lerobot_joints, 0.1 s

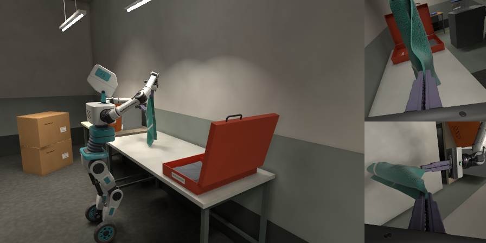R joints 123 26 -78 58 -54 94 -114, 522 -69 1322, 15 60 -79, 26 74 62, 3. L joints 106 50 -101 88 -14 56 -81, 504 53 1164, -1 -94 -33, -99 5 -10, 3. Torso joints 356. Base. Camera -468 -2170 1512, 53 83 -19, 84 -54 1
{"right_j1.pos": 123.2, "right_j2.pos": 26.0, "right_j3.pos": -78.4, "right_j4.pos": 57.7, "right_j5.pos": -54.2, "right_j6.pos": 94.3, "right_j7.pos": -114.4, "right_grip.pos": 2, "left_j1.pos": 106.4, "left_j2.pos": 49.5, "left_j3.pos": -101.3, "left_j4.pos": 88.0, "left_j5.pos": -13.8, "left_j6.pos": 56.2, "left_j7.pos": -80.7, "left_grip.pos": 2, "t1.pos": 355.5, "forward.pos": 0.0, "left.pos": 0.0, "turn_left.pos": 0.0}

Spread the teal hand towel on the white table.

{"right_j1.pos": 122.7, "right_j2.pos": 27.4, "right_j3.pos": -78.5, "right_j4.pos": 59.3, "right_j5.pos": -54.5, "right_j6.pos": 91.3, "right_j7.pos": -110.5, "right_grip.pos": 0, "left_j1.pos": 112.9, "left_j2.pos": 50.4, "left_j3.pos": -104.0, "left_j4.pos": 89.8, "left_j5.pos": -20.2, "left_j6.pos": 54.3, "left_j7.pos": -74.3, "left_grip.pos": 0, "t1.pos": 355.4, "forward.pos": -0.1, "left.pos": 0.0, "turn_left.pos": 0.0}
